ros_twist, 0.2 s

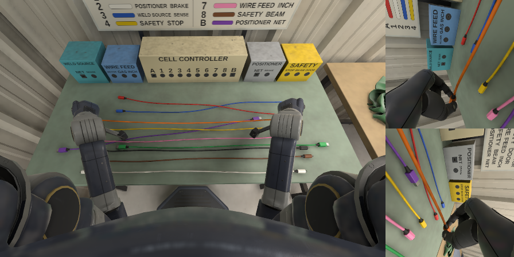R 402 -381 97, 1 -72 -69, 100 0 1, 2, tips 15 35 124, 16 59 126, 6 45 63, -10 43 56, -22 42 51. L 393 406 98, 2 72 -69, -100 -1 -4, 2, tips 15 -36 124, 16 -60 125, 6 -45 62, -10 -43 56, -22 -42 51. Base. Head 0 63. Camera 95 0 620, 45 0 -89, 0 -100 0

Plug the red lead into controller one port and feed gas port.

right_twist: {linear: {x: -0.197, y: 0.104, z: 0.000}, angular: {x: 0.00, y: -0.02, z: -0.07}}
right_gripper: {position: 0.000}
right_thumb: {thumb_x: 0.000, thumb_y: 0.000, thumb_z: 0.000}
right_index: {index_x: 0.000, index_y: 0.000, index_z: 0.000}
right_middle: {middle_x: 0.000, middle_y: 0.000, middle_z: 0.000}
right_ring: {ring_x: 0.000, ring_y: 0.000, ring_z: 0.000}
right_little: {little_x: 0.000, little_y: 0.000, little_z: 0.000}
left_twist: {linear: {x: -0.200, y: 0.102, z: -0.002}, angular: {x: -0.01, y: -0.01, z: 0.03}}
left_gripper: {position: 0.000}
left_thumb: {thumb_x: 0.000, thumb_y: 0.000, thumb_z: 0.000}
left_index: {index_x: 0.000, index_y: 0.000, index_z: 0.000}
left_middle: {middle_x: 0.000, middle_y: 0.000, middle_z: 0.000}
left_ring: {ring_x: 0.000, ring_y: 0.000, ring_z: 0.000}
left_little: {little_x: 0.000, little_y: 0.000, little_z: 0.000}
cmd_vel: {linear: {x: 0.000, y: 0.000}, angular: {z: 0.00}}
head: {pan: 0.00, tilt: 0.00}
